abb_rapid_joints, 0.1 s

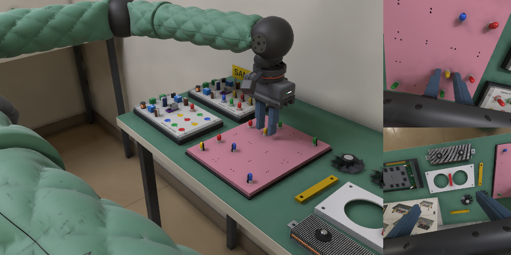R joints 62 87 -35 111 -82 115 -154, 560 -624 247, 0 0 -100, 0 100 0, 110. L joints 87 2 -87 92 87 -93 84, 659 -281 24, 0 0 -100, 10 99 0, 25. Torso joints 487. Base. Camera 47 -723 459, 57 65 -50, 73 -68 -5
T_ROB_R: MoveAbsJ [62.0,86.7,-35.4,111.5,-81.5,115.1,-154.2], vmax, fine, tool0;
T_ROB_R: g_MoveTo 110.0;
T_ROB_L: MoveAbsJ [87.0,1.8,-87.2,91.7,86.5,-92.6,83.9], vmax, fine, tool0;
T_ROB_L: g_MoveTo 25.3;
Set_torso [487.1];
Set_base [0.0,0.0,0.0];

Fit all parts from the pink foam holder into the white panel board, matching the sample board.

T_ROB_L: MoveAbsJ [86.7,2.0,-87.2,92.0,86.1,-92.2,84.0], vmax, fine, tool0;
T_ROB_L: g_MoveTo 0.3;
